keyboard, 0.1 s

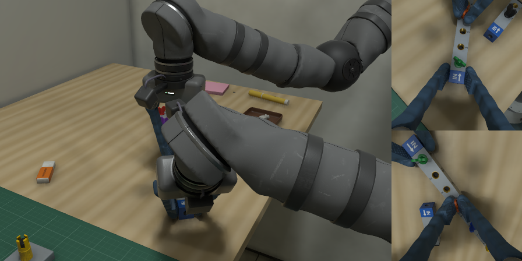R -34 364 596, 0 100 0, -97 0 25, 4. L -12 387 487, -11 81 57, 98 0 19, 24. Camera 1207, 1 46 89, 100 -1 0

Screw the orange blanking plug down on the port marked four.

R> e12 x4 L> x24
